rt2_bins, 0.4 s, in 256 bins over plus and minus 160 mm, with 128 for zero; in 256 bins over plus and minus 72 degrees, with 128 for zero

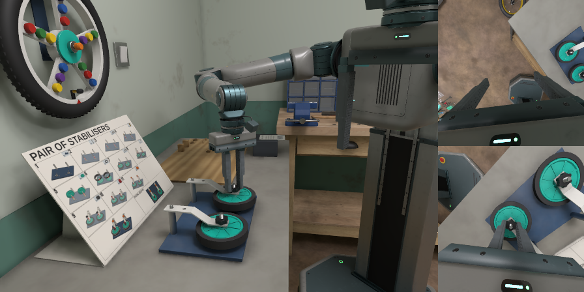R 549 -142 75, 0 0 -100, 100 -8 0, 28. L 562 301 304, 0 0 -100, 26 -97 0, 128. Base. Camera 978 519 442, -48 -83 -29, -86 51 -4

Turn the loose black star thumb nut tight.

0 128 128 128 127 128 41 255 128 128 128 128 128 128 0 128 128 128
